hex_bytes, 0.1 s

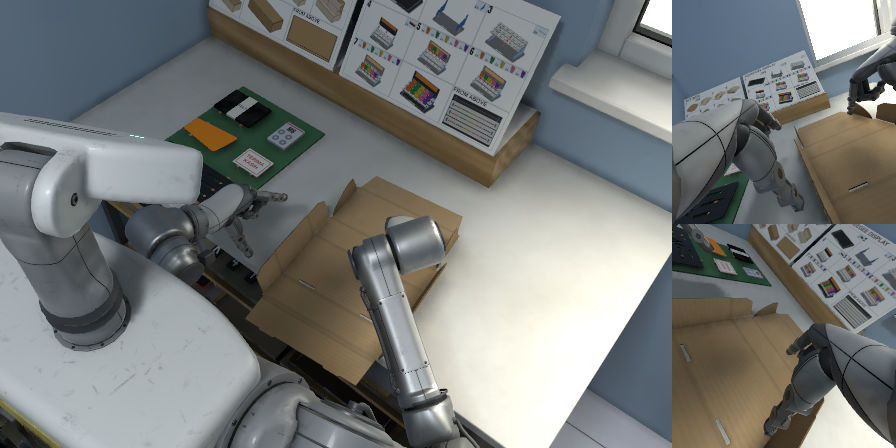R 116 998 729, -6 100 1, 8 -1 100, 73, tips 9 -11 133, 16 111 135, 6 47 80, -11 43 71. L -117 961 789, 51 83 22, -46 48 -75, 74, tips 9 10 133, 17 -112 134, 6 -47 81, -11 -43 71. Base. Camera 1854, 1 77 64, 100 -1 0

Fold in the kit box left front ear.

8008008008008008004D18008008008008008008008008008008008008008008008008008003217ED8637DA8197907CE7F37C089A8007F384E800800800
